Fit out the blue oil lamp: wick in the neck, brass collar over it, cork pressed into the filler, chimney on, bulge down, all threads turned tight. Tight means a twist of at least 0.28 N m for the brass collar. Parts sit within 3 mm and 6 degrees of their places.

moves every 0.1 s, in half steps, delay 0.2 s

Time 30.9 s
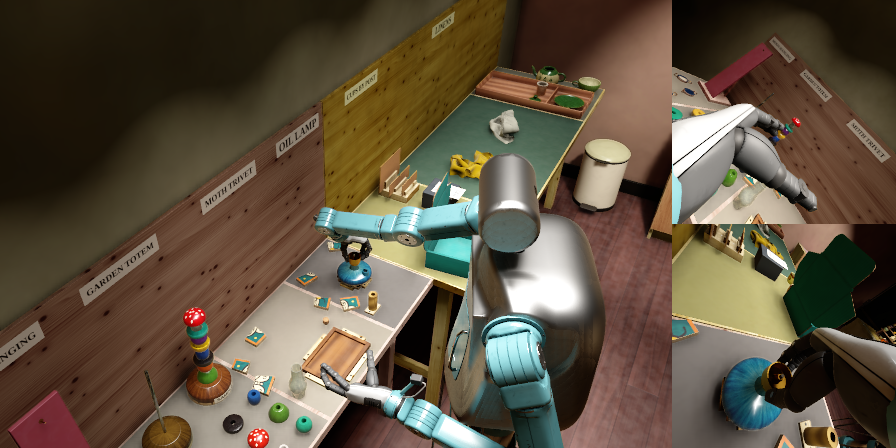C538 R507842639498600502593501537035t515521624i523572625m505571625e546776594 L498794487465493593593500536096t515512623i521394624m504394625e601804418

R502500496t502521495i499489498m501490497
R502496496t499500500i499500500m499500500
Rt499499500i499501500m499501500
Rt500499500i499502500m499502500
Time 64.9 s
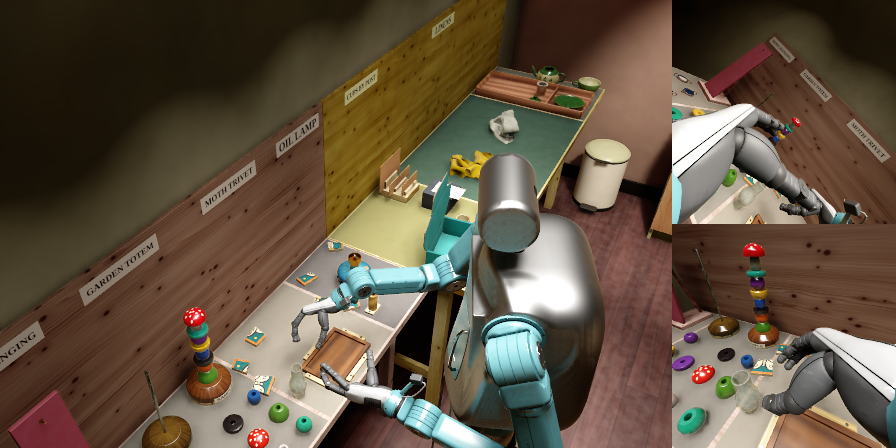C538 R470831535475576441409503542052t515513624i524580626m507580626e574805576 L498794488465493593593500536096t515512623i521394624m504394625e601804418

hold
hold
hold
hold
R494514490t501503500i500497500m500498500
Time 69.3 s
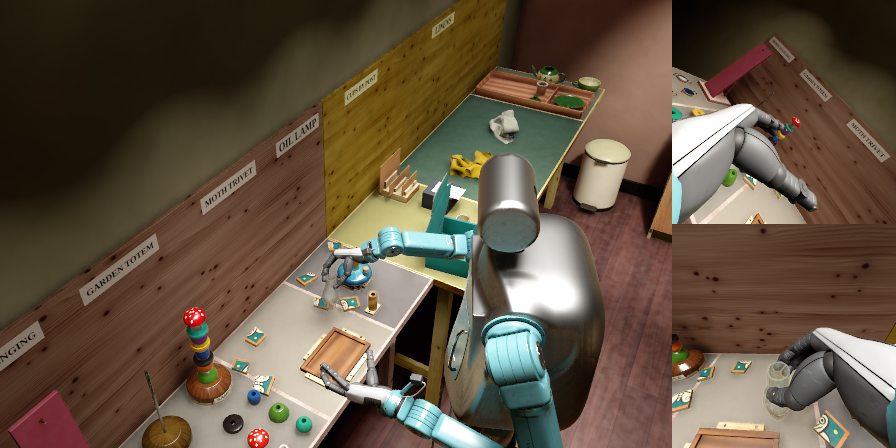C538 R489818587449574456435501576026t514524624i524564625m506566625e600799599 L498794488465493593594500535096t515512623i521394624m504394625e601804417

R539480603502522500500e537472527
R541480601502522500500e535472525
R541480601500522500500e533474521
R539486599500522500500e528478515
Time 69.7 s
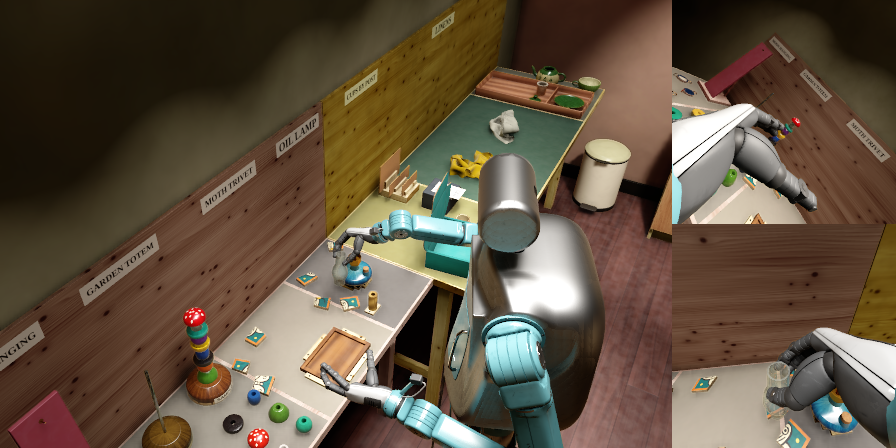C538 R497814609443574465448500585026t514524624i524564625m506566625e609793604 L498794488465493593594500535096t515512623i521394624m504394625e601804417

R537494597500522500500e522482511
R531502581500518500500
R524506561502514500500
R515506537502508500500
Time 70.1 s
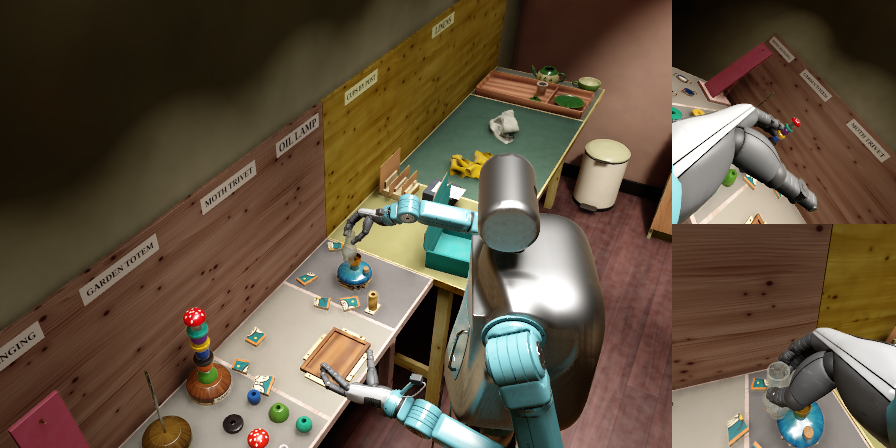C538 R505811630438574474462500592026t514524624i524564625m506566625e615788608 L498794488465493593593500535096t515512623i521394624m504394625e601804417

hold
R502502502500502498500
hold
hold
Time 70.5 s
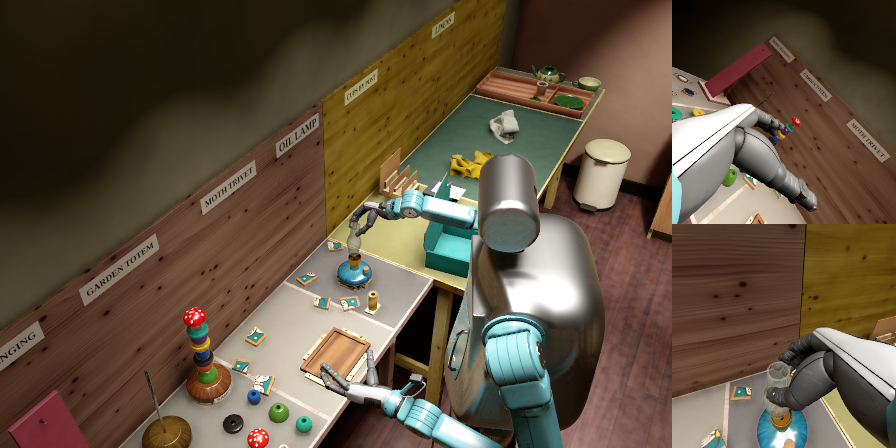C538 R508813639437574479468500595026t514524624i524564625m506566625e617788608 L498794488465493593593500535096t515512623i521394624m504394625e601804418

R496508500502500494500
R494516500504500488500
R496522500504500490500
R500524500
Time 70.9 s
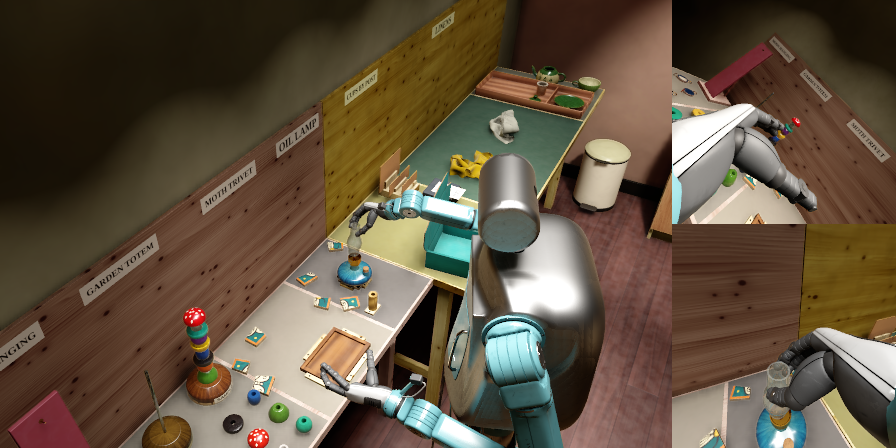C538 R508813639438576479469500595026t514524624i524564625m506566625e616788608 L498794488465493593593500535096t515512623i521394624m504394625e601804418

R502522500
R502520500
R500518498
R500516498
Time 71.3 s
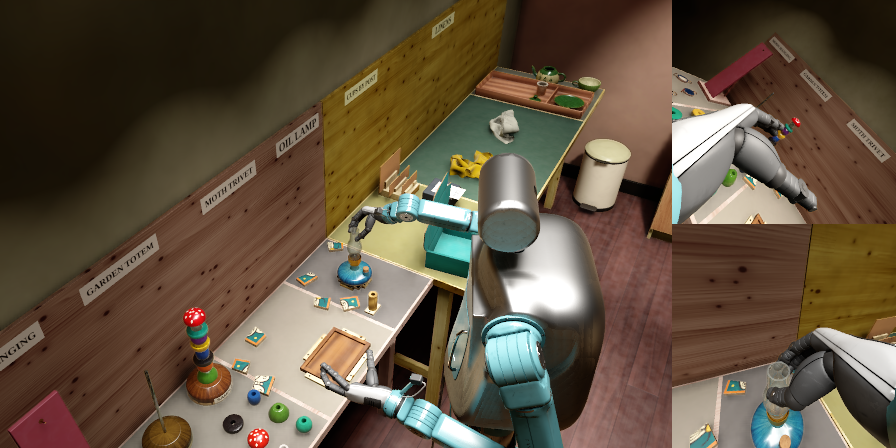C538 R508818639441579481469500595026t514524624i524564625m506566625e615789608 L498794488465493593593500535096t515512623i521394624m504394625e601804418

R500510500
hold
hold
hold
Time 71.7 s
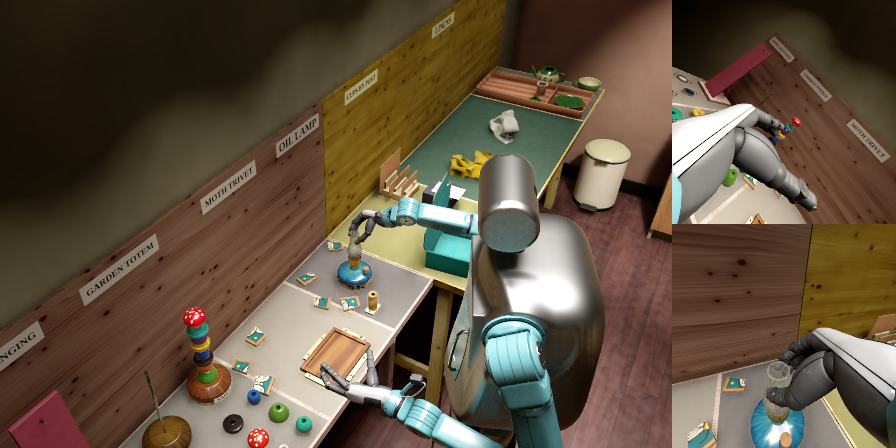C538 R507821639441579481469499595026t515524624i524564625m506566625e615790607 L498794488465493593593500535096t515512623i521394624m504394625e601804418

R500502500t501508499i499496499m500496499
R500500500t499500500i500500501m500499500
Rt500499500i500501500m500501500
Rt500499500i500502500m500502500
Rt500498500m500503500
R502498500t500498500i500503500m500503500
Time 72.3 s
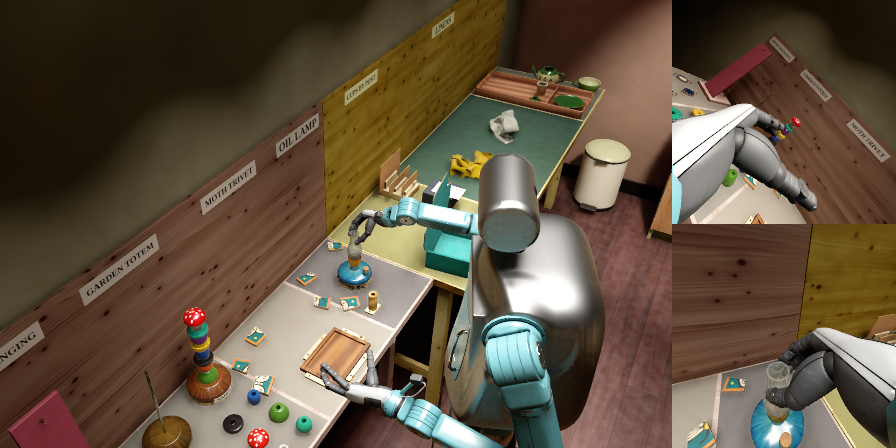C538 R507821639441579481469500595028t515523624i524565626m506567626e615790607 L498794488465493593593500535096t515512623i521394624m504394625e601804418

R508484502t500492500i500511500m500510500
R516466505t500487500i500516500m500514500
R522452507t501485500i500517500m500516500e523470521
R528446511t501491500e527466523
